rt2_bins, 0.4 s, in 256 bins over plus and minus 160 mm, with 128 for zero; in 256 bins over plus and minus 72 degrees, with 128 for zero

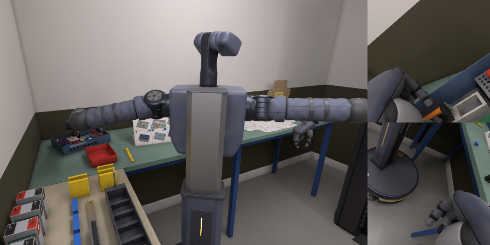R 286 -507 90, 3 -12 -99, -15 98 -13, 18, tips 15 24 124, 15 70 125, 7 44 73, -10 40 66, -21 39 60. L 343 831 63, 17 21 -96, -55 -79 -27, 7, tips 15 -32 124, 15 -62 125, 7 -45 62, -10 -43 56, -22 -42 51. Base. Camera -823 -13 547, 94 12 -31, 13 -99 1

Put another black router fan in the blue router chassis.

0 128 128 128 128 128 128 206 128 128 128 128 128 128 128 128 128 128 128 128 128 128 128 128 126 127 129 130 128 255 128 128 128 128 128 128 128 128 128 128 128 128 128 128 128 128 128 128
